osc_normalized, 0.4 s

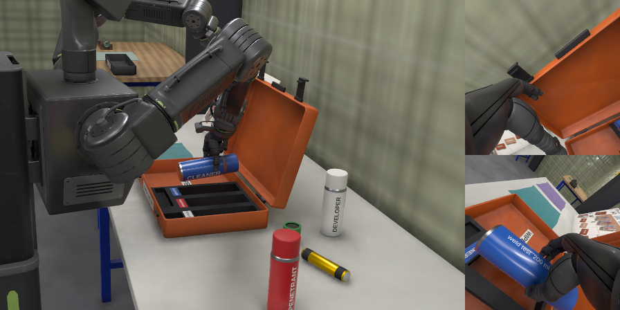R 433 177 103, 2 0 -100, 14 99 0, 45, tips 13 9 105, 20 67 105, 5 67 105, -9 36 47, -18 35 43. L 517 269 305, 0 0 -100, -100 0 0, 81, tips 13 11 103, 20 -89 104, 5 -90 105, -8 -33 56, -18 -32 50. Base. Camera -178 -1089 607, 44 84 -32, 89 -45 5

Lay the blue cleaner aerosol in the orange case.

[0.055, -0.032, -0.163, -0.008, -0.019, 0.014, 0.24, 0.000, 0.000, 0.000, 0.000, 0.000, 0.000, 0.000, 0.000, 0.000, 0.000, 0.000, 0.000, 0.000, 0.000, 0.000, 0.000, 0.000, 0.000, 0.000, 0.000, 0.000, -1.00, 0.000, 0.000, 0.000, 0.000, 0.000, 0.000, 0.000, 0.000, 0.000, 0.000, 0.000, 0.000, 0.000, 0.000, 0.000, 0.000, 0.000, 0.000]
